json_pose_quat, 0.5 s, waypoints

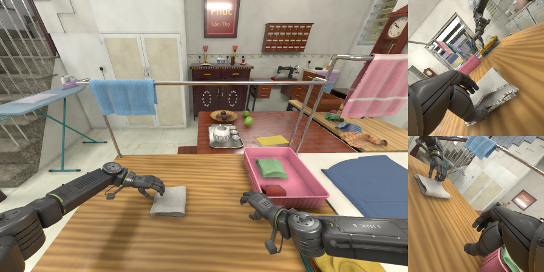R 454 -154 880, 36 19 -91, 81 43 41, 36, tips 13 15 105, 18 63 105, 3 63 105, -11 64 102, -23 65 91. L 553 209 822, 0 -41 -91, -2 91 -41, 44, tips 12 -11 105, 17 -68 105, 3 -68 105, -11 -68 102, -23 -70 92. Base. Head 0 32. Camera 143 0 1381, 85 0 -53, 0 -100 0
{"right": {"position": [0.454, -0.154, 0.880], "rotation": [0.105, 0.503, 0.839, 0.179], "gripper": 0.036, "thumb": [0.013, 0.015, 0.105], "index": [0.018, 0.063, 0.105], "middle": [0.003, 0.063, 0.105], "ring": [-0.011, 0.064, 0.102], "little": [-0.023, 0.065, 0.091]}, "left": {"position": [0.553, 0.209, 0.822], "rotation": [0.003, 0.012, -0.978, 0.210], "gripper": 0.044, "thumb": [0.012, -0.011, 0.105], "index": [0.017, -0.068, 0.105], "middle": [0.003, -0.068, 0.105], "ring": [-0.011, -0.068, 0.102], "little": [-0.023, -0.070, 0.092]}, "base": [0.000, 0.000, 0.000], "head": [0.001, 0.557]}

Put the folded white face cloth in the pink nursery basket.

{"right": {"rotation": [0.105, 0.504, 0.839, 0.179], "gripper": 0.035}, "left": {"position": [0.552, 0.209, 0.806], "rotation": [0.003, -0.007, -0.977, 0.212], "middle": [0.003, -0.069, 0.106]}, "head": [0.001, 0.559]}
